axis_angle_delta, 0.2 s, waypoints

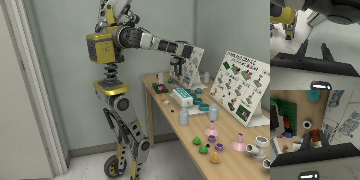R 484 -69 106, 0 0 -100, 100 2 0, 31. L 156 204 352, -49 38 -78, 9 92 39, 46. Base. Camera -495 -1153 552, 45 82 -36, 86 -51 -9

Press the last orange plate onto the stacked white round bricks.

right position: -3.6 1.0 1.9; rotation: 0.00 0.00 -1.00 6.5; gripper: 2.1
left position: 0.0 0.0 0.0
base: 0.0 0.0 0.0
